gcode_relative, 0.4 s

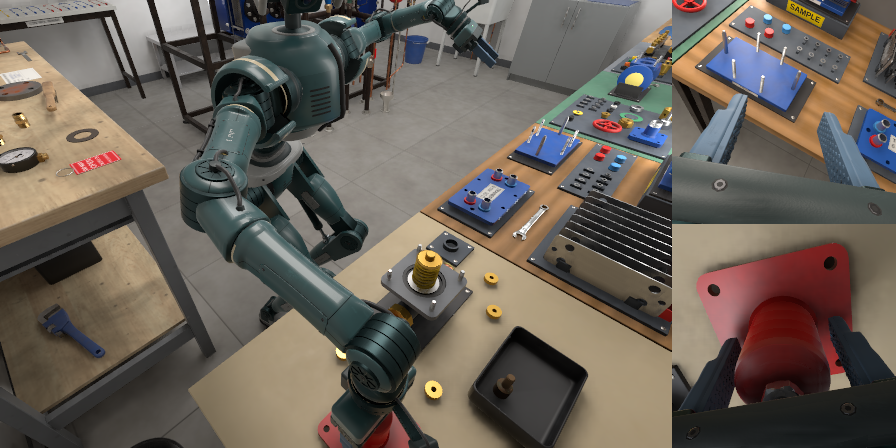R 477 -596 810, 1 0 -100, -34 -94 0, 72. L 464 381 1047, 84 0 -55, 0 -100 -1, 60. Base. Camera 503 -777 1354, -31 67 -67, 90 43 1

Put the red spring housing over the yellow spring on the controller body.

T1 G91 G1 X0.3 Y0.4 Z-1.0 A-0.4 B0.4 C0.0 S32.5
